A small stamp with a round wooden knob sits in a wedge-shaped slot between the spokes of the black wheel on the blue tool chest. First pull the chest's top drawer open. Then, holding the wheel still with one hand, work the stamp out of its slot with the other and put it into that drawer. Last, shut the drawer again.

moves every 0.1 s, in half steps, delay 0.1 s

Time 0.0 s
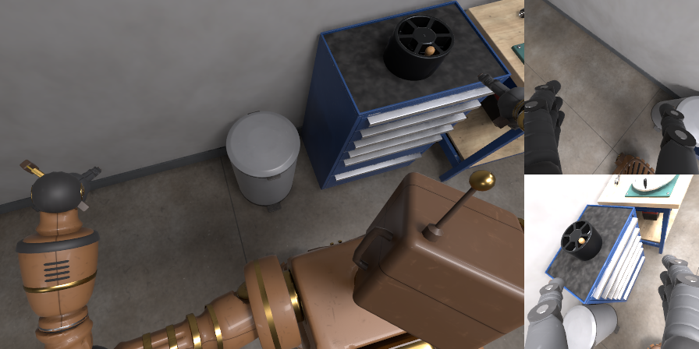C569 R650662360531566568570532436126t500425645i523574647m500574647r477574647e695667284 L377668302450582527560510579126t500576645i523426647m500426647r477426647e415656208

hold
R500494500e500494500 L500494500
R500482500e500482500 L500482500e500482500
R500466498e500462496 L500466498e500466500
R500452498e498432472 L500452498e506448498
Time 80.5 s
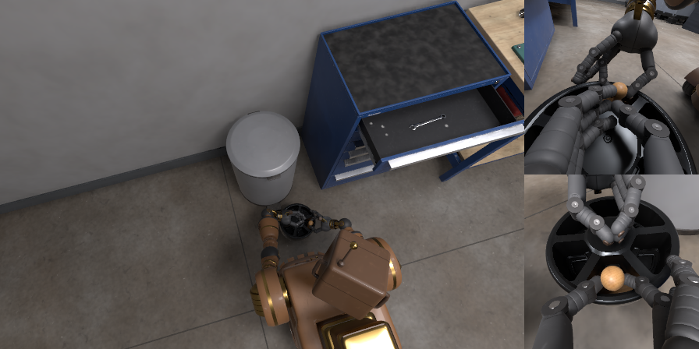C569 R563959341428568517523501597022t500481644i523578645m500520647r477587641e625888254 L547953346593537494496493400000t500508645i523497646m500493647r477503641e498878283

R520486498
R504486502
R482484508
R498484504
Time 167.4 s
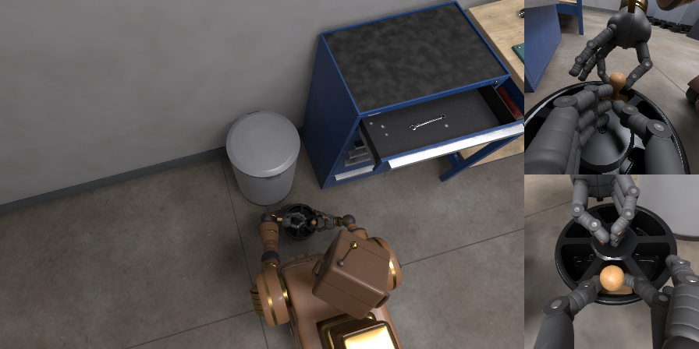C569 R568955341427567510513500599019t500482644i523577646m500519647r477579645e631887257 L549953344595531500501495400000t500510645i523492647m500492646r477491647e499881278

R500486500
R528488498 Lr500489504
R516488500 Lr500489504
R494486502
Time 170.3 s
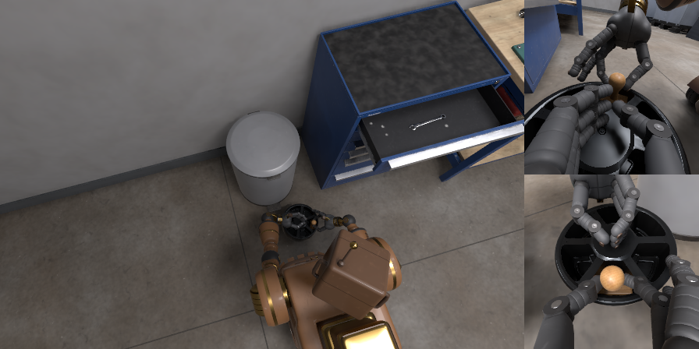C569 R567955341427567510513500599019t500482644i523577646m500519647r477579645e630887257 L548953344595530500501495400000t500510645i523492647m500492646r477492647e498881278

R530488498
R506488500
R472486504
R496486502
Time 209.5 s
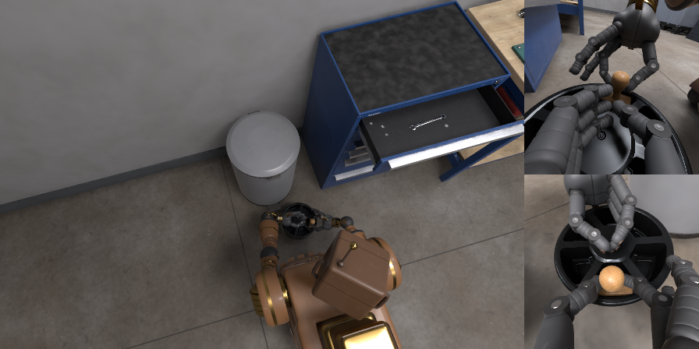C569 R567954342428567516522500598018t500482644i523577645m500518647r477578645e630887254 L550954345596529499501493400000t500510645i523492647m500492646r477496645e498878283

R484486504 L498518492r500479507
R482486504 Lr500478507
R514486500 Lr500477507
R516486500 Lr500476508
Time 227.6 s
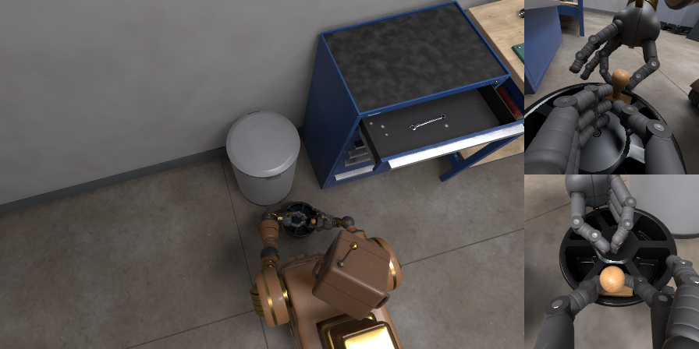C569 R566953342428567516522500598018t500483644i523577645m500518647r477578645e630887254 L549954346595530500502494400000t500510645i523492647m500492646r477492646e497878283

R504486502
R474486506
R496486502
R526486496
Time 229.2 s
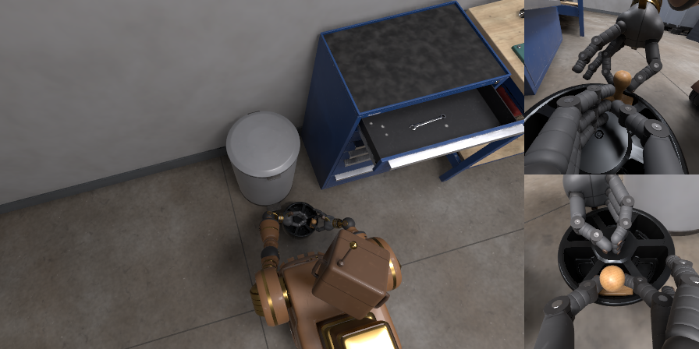C569 R568953341428567519526501597018t500483644i523577645m500518647r477578645e632886252 L551954346596529500501494400000t500507645i523495646m500492647r477492648e498878284

R494490506 Lt500485493i500508497m500509497r500511496
R476480510 Lt500493497i500502499m500506498r500505498
R502478504 Lt500499500i500499501m500503499r500502500
R524484500
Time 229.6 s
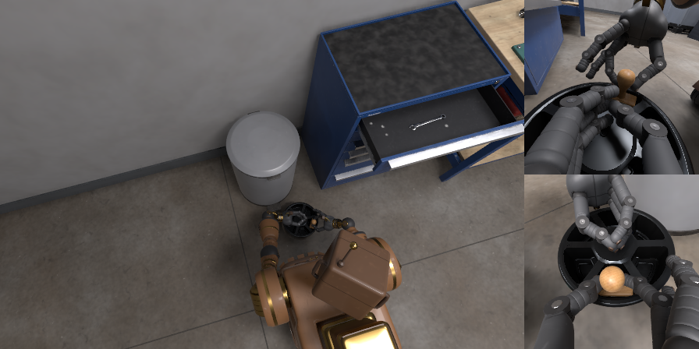C569 R568952341429568519526501597018t500482644i523577645m500518647r477578645e632886252 L551953347595530500502495400000t500504644i523499645m500491647r477497645e498877285

R502486506
R478482512 Li500499500
R500482506 Lt500498499
R524488502
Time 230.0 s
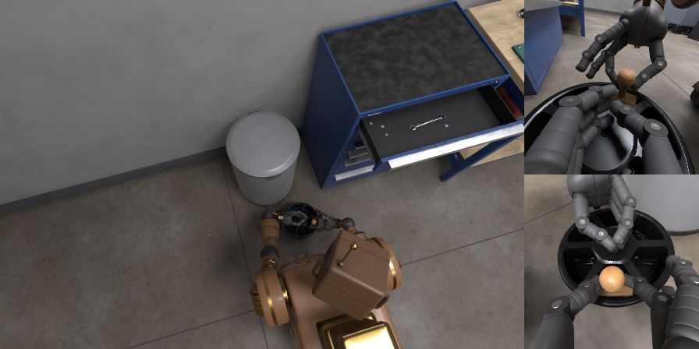C569 R568952341429568519526501597018t500482644i523577645m500518647r477578645e632886252 L551953347595530500502494400000t500506645i523497646m500491647r477498645e498877285

R500488506 Lm500505499
R476482512
R500482506
R524486502 Lm500504498
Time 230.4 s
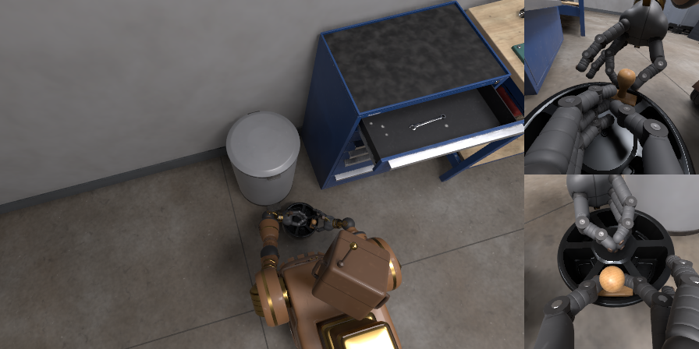C569 R568952341429568519526501597018t500482644i523577645m500518647r477578645e632886252 L550953347595530500502494400000t500506645i523497646m500492648r477498645e498877285

R502486506
R478482512 Lm500503498
R500484506
R524486500
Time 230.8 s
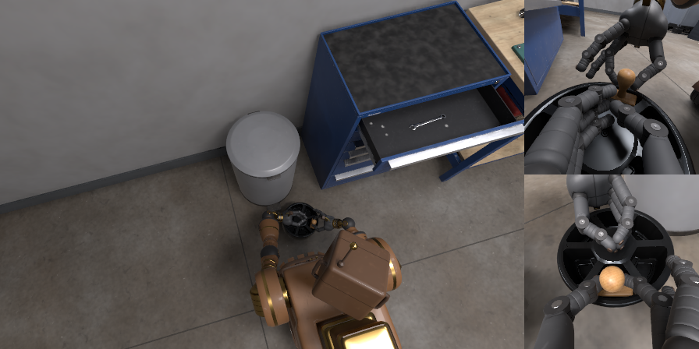C569 R568952341429568519526501597018t500482644i523577645m500518647r477578645e632886252 L551953347595530500502494400000t500506645i523497646m500492647r477498645e498877285

R500486506
R476482512
R500484506
R524488500
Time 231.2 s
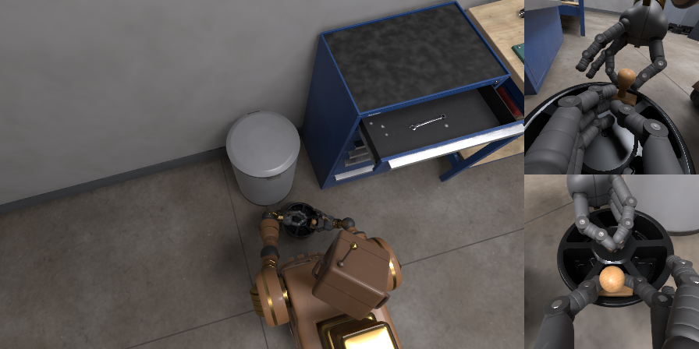C569 R568952341429568519526501597018t500482644i523577645m500518647r477578645e632886252 L551953347595530500502494400000t500506645i523497646m500492647r477498645e498877285

R502486506
R478482512
R500482506
R524486502
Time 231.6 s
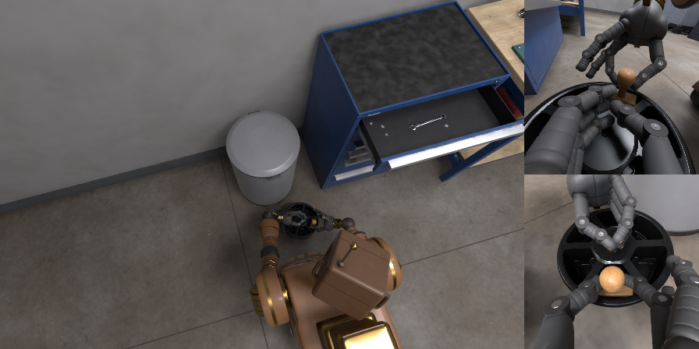C569 R568952341429568519526501597018t500482644i523577645m500518647r477578645e632886252 L551953347595530500502494400000t500506645i523497646m500492647r477499645e498877285

R500486506
R476484512
R500484506
R524486500
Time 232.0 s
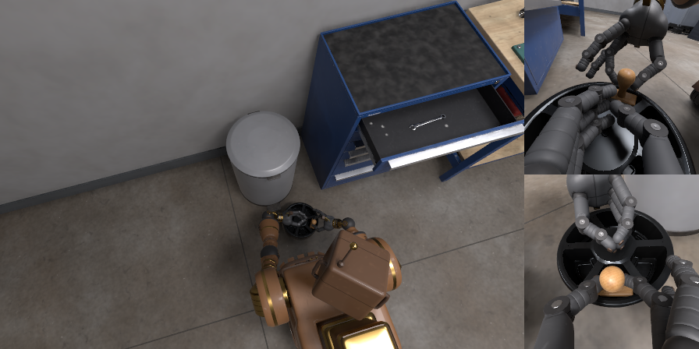C569 R568952341429568519526500597018t500482644i523577645m500518647r477578645e632886252 L550953347595530500502494400000t500506645i523497646m500492647r477499645e498877285

R502486506
R478482512
R500484506
R524488500
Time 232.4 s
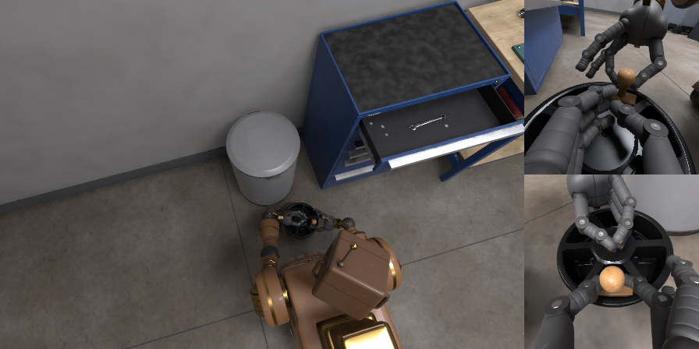C569 R568952341429568519526500597018t500483644i523577645m500518647r477578645e632886252 L551953347595530500502494400000t500506645i523497646m500492647r477499645e498877285

R500486506
R476482512
R500482506
R524488500
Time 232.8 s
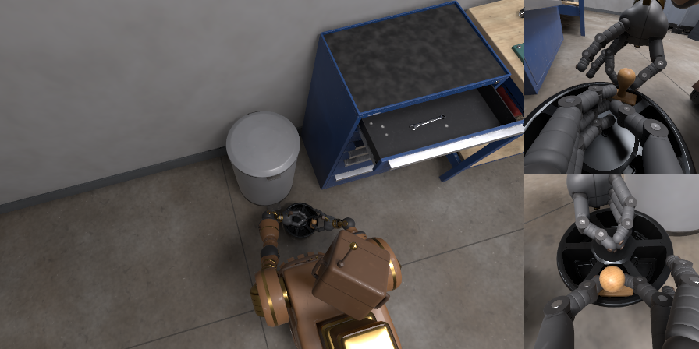C569 R568952341429568519526501597018t500482644i523577645m500518647r477578645e632886252 L551953347595530500502494400000t500506645i523497646m500492647r477499645e498877285

R502486506
R478482512
R500482506
R524488500
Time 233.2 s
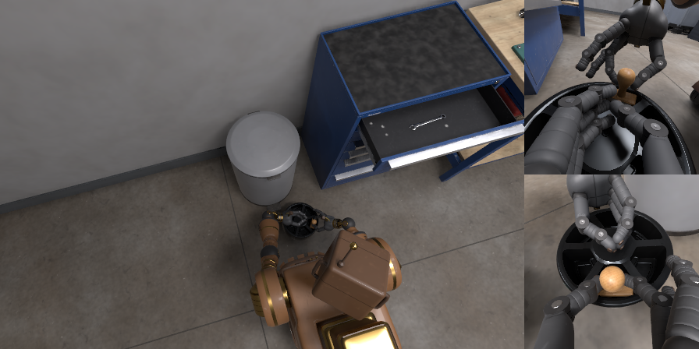C569 R568952341429568519526501597018t500483644i523577645m500518647r477578645e632886252 L551953347595530500502494400000t500506645i523497646m500492647r477499645e498877285

R500488506
R476482512
R500482506
R524486500 L500518486
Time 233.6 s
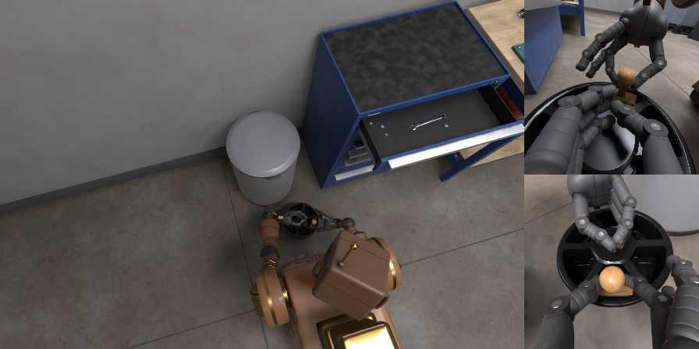C569 R568952341429568519526501597018t500483644i523577645m500518647r477578645e632886252 L550953347595530500502494400000t500506645i523497646m500492647r477499644e498877285

R502488506
R478484512
R500484506
R524486500
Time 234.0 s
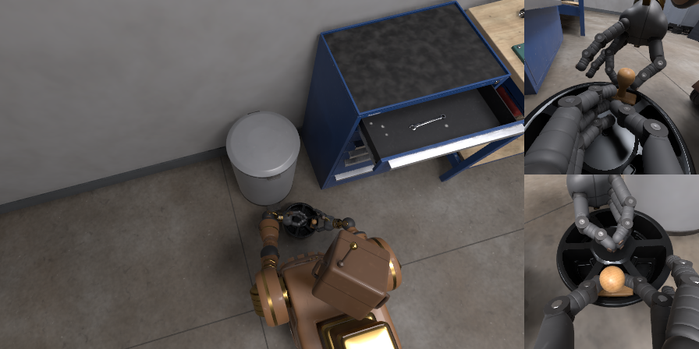C569 R568952341429568519526500597018t500483644i523577645m500518647r477578645e632886252 L550954347595530500502494400000t500506645i523497646m500492647r477499645e498877285

R500486506 Lt500498499
R476482512
R500484506
R526488500
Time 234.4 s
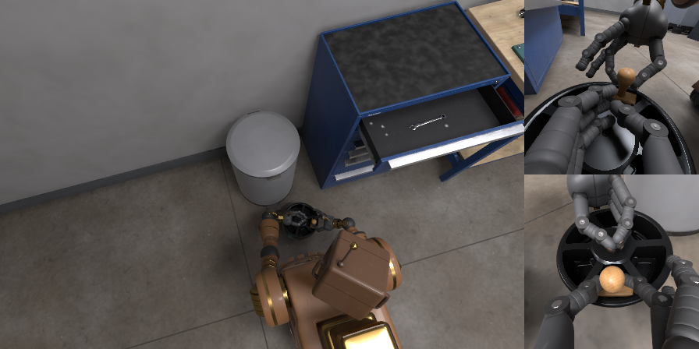C569 R568952341429568519526500597018t500483644i523577645m500518647r477578645e632886252 L550953347595530500502494400000t500506645i523497646m500491647r477500644e498877285

R502486506
R476482512
R500484506
R524488500
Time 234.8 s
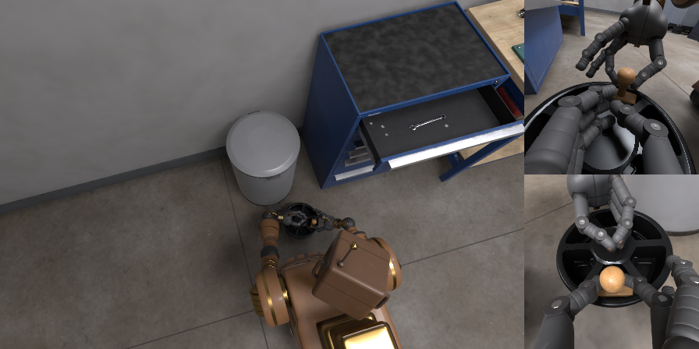C569 R568952341429568519526500597018t500483644i523577645m500518647r477578645e632886252 L550953347595530500502494400000t500506645i523497646m500491647r477500644e498877285

R500486506
R476482512
R500484506
R528488498
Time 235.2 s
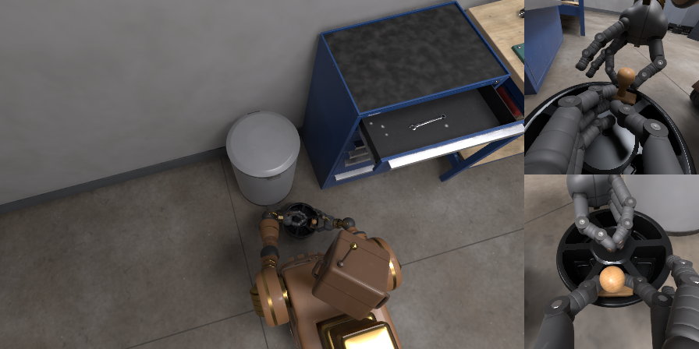C569 R568952341429568519526500597018t500483644i523577645m500518647r477578645e632886252 L550953347595530500502494400000t500506645i523497646m500491647r477500644e498877285

R516486502
R494482506
R490484508
hold
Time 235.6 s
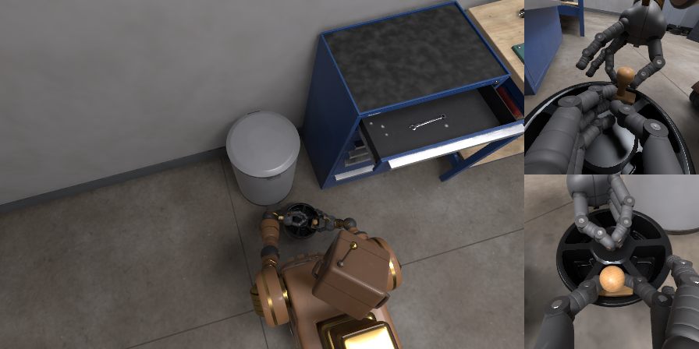C569 R569952341429568518525500597018t500483644i523577645m500518647r477578645e633885252 L551953347596529500502494400000t500506645i523497646m500491647r477500644e498877285

hold
R500486506
R510486502
R516486502
R494486508
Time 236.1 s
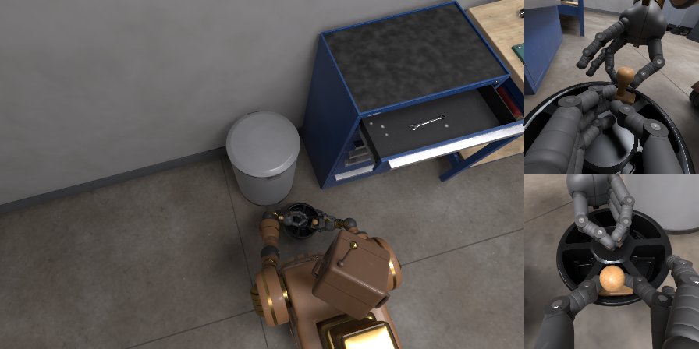C569 R570953341428567519526500597018t500483644i523577645m500518647r477578645e634885252 L551954346596529500501494400000t500506645i523497646m500491647r477499645e498877285

R472484512
R494484506
R522486500
R504486506
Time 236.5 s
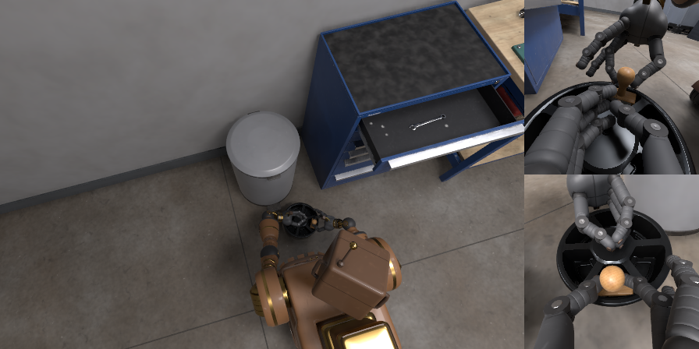C569 R569953341429567519526501597018t500483644i523577645m500518647r477578645e633885252 L551954346595530499501494400000t500506645i523497646m500491647r477500645e498877284

R476482512
R496484506
R524488500
R504488506
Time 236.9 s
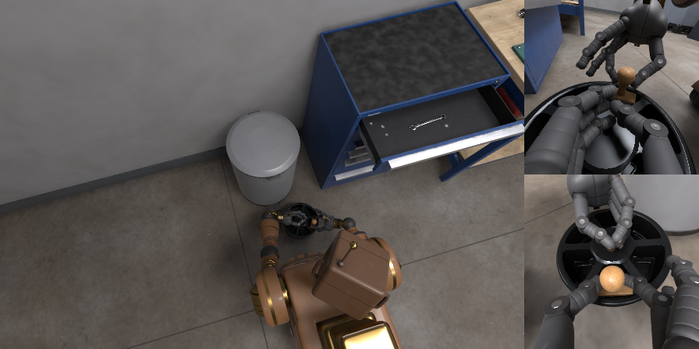C569 R569953341429567519526501597018t500483644i523577645m500518647r477578645e633885252 L551954346595530499501494400000t500506645i523497646m500491647r477500645e498877284

R474482512
R494482506
R524486500
R504488504
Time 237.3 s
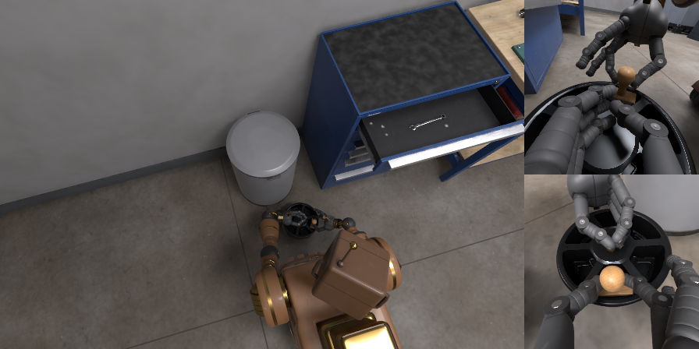C569 R569952341429567519526501597018t500483644i523577645m500518647r477578645e633885252 L551954346595530499501494400000t500506645i523497646m500491647r477500644e498877284

R476484512
R496484508
R524486500
R504486504
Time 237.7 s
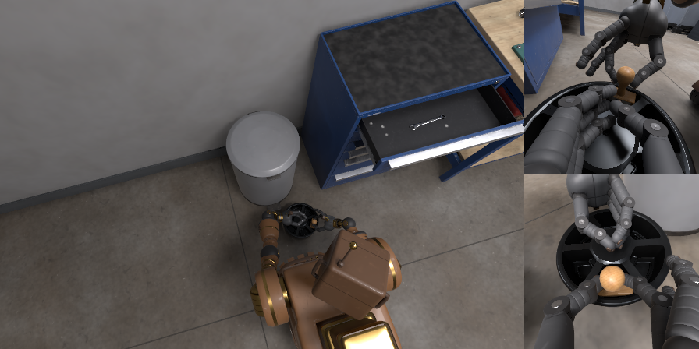C569 R569952341429567519526501597018t500483644i523577645m500518647r477578645e633885252 L551954346595530499501493400000t500506645i523497646m500491647r477500644e498877284

R474482512
R496484506
R524488500
R504488504 Lm500503499
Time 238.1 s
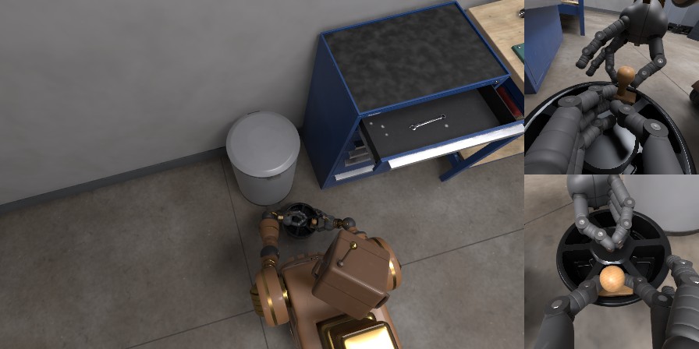C569 R569952341429567519526501597018t500483644i523577645m500518647r477578645e633885252 L551954346595530499501493400000t500506645i523497646m500491647r477500644e498877284

R476482512
R496482506
R524488500
R504488504
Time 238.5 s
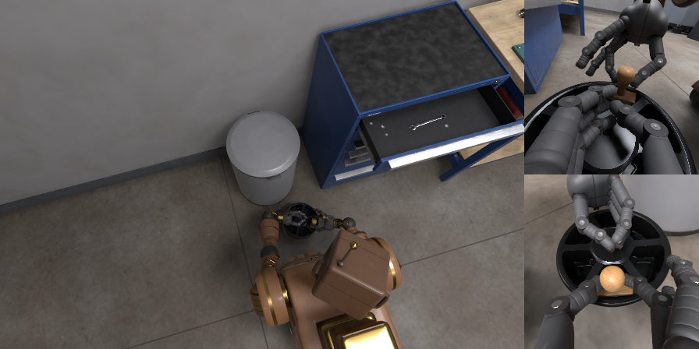C569 R569952341429567519526501597018t500483644i523577645m500518647r477578645e633885252 L551954346595530499501493400000t500506645i523497646m500491647r477501644e498877284

R476482510
R496482506
R524488500
R504488504
